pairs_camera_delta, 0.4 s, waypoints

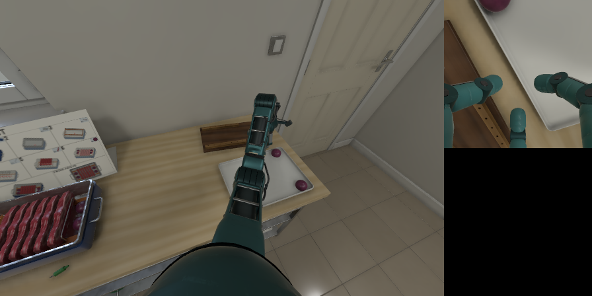R 176 -30 742, -5 68 73, -60 57 -56, 40, tips 0 -28 152, 25 14 152, -24 14 152. Base. Head 0 47. Camera 639, 0 -68 -73

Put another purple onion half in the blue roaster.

position x=+85 y=-3 z=+28 rotation rx=+0.0 ry=+5.9 rz=+5.5 grip=+1 thumb thumb_x=+0 thumb_y=+0 thumb_z=+0 index index_x=+0 index_y=+0 index_z=+0 middle middle_x=+0 middle_y=+0 middle_z=+0 | base forward=+0 left=+0 turn_left=+0.0
